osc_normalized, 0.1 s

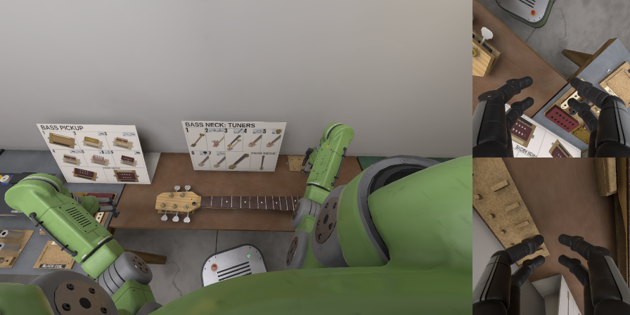R 390 -456 79, 4 7 -100, -80 61 1, 21, tips 18 -18 147, 18 19 147, -18 19 147, -18 -18 147. L 386 411 139, 0 0 -100, -39 92 0, 55, tips 19 36 147, 18 -36 147, -18 -36 147, -18 35 147. Base. Head -16 57. Camera 100 -19 792, 52 -15 -84, -28 -96 0

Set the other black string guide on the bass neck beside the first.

[0.027, -0.169, 0.007, 0.000, -0.004, -0.180, 0.67, 0.000, 0.000, 0.000, 0.000, 0.000, 0.000, 0.000, 0.000, 0.000, 0.000, 0.000, 0.000, 0.000, -0.002, 0.001, 0.000, 0.000, 0.000, 0.13, 0.000, 0.000, 0.000, 0.000, 0.000, 0.000, 0.000, 0.000, 0.000, 0.000, 0.000, 0.000, 0.000, 0.000, 0.000, 0.000, 0.000]
